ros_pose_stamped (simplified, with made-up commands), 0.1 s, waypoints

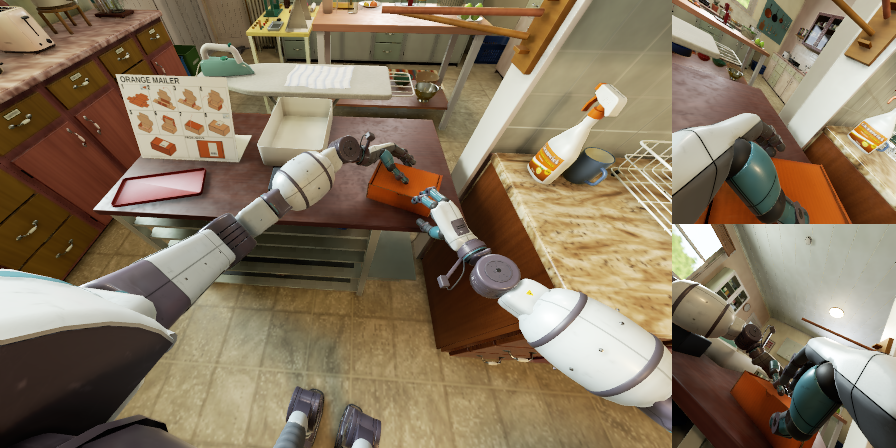R 651 -88 96, 63 46 -63, 50 39 77, 47, tips 21 24 153, 30 92 155, 5 92 154. L 847 -27 75, -13 -87 -47, -99 10 9, 96, tips 26 1 153, 30 -115 155, 6 -116 154. Base. Head 18 55. Camera 176 22 624, 55 18 -82, 31 -95 0
right_pose: {position: {x: 0.6513, y: -0.0884, z: 0.0963}, orientation: {x: 0.400, y: 0.810, z: 0.380, w: 0.200}}
right_gripper: {position: 0.0474}
right_thumb: {thumb_x: 0.0212, thumb_y: 0.0243, thumb_z: 0.1534}
right_index: {index_x: 0.0296, index_y: 0.0919, index_z: 0.1546}
right_middle: {middle_x: 0.0053, middle_y: 0.0924, middle_z: 0.1543}
left_pose: {position: {x: 0.8472, y: -0.0271, z: 0.0754}, orientation: {x: 0.590, y: -0.620, z: 0.316, w: 0.409}}
left_gripper: {position: 0.0960}
left_thumb: {thumb_x: 0.0263, thumb_y: 0.0010, thumb_z: 0.1533}
left_index: {index_x: 0.0296, index_y: -0.1151, index_z: 0.1545}
left_middle: {middle_x: 0.0061, middle_y: -0.1157, middle_z: 0.1543}
base: {forward: 0.0000, left: 0.0000, turn_left: 0.000}
head: {pan: 0.316, tilt: 0.959}

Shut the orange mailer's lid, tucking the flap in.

right_pose: {position: {x: 0.6530, y: -0.0875, z: 0.0951}, orientation: {x: 0.395, y: 0.812, z: 0.380, w: 0.199}}
right_thumb: {thumb_x: 0.0210, thumb_y: 0.0235, thumb_z: 0.1532}
right_index: {index_x: 0.0297, index_y: 0.0911, index_z: 0.1547}
right_middle: {middle_x: 0.0053, middle_y: 0.0922, middle_z: 0.1542}
left_pose: {position: {x: 0.8479, y: -0.0281, z: 0.0702}, orientation: {x: 0.590, y: -0.621, z: 0.316, w: 0.408}}
left_gripper: {position: 0.0962}
left_thumb: {thumb_x: 0.0172, thumb_y: 0.0000, thumb_z: 0.1533}
left_index: {index_x: 0.0295, index_y: -0.1148, index_z: 0.1544}
left_middle: {middle_x: 0.0061, middle_y: -0.1161, middle_z: 0.1543}
head: {pan: 0.319, tilt: 0.956}
